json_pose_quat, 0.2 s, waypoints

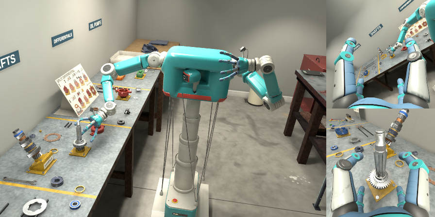R 482 -601 126, 78 -50 -38, -61 -45 -66, 113, tips 0 -57 124, 58 0 123, 0 70 124, -70 0 124. L 417 116 566, 2 -99 -14, -99 -4 12, 126, tips 0 73 123, 73 0 123, 0 -73 123, -73 0 123. Base. Camera 1787 -7 957, -90 -10 -43, -14 99 6
{"right": {"position": [0.482, -0.601, 0.126], "rotation": [0.061, -0.647, 0.523, -0.551], "gripper": 0.113, "thumb": [0.000, -0.057, 0.124], "index": [0.058, 0.000, 0.123], "middle": [0.000, 0.070, 0.124], "ring": [-0.070, 0.000, 0.124]}, "left": {"position": [0.417, 0.116, 0.566], "rotation": [0.486, 0.572, -0.495, 0.439], "gripper": 0.126, "thumb": [0.000, 0.073, 0.123], "index": [0.073, 0.000, 0.123], "middle": [0.000, -0.073, 0.123], "ring": [-0.073, 0.000, 0.123]}, "base": [0.000, 0.000, 0.000]}

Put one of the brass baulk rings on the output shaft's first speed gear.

{"right": {"position": [0.469, -0.588, 0.166], "rotation": [0.069, -0.660, 0.512, -0.545], "gripper": 0.110, "thumb": [0.000, -0.051, 0.123], "index": [0.053, 0.000, 0.123], "middle": [0.000, 0.072, 0.123], "ring": [-0.072, 0.000, 0.123]}}
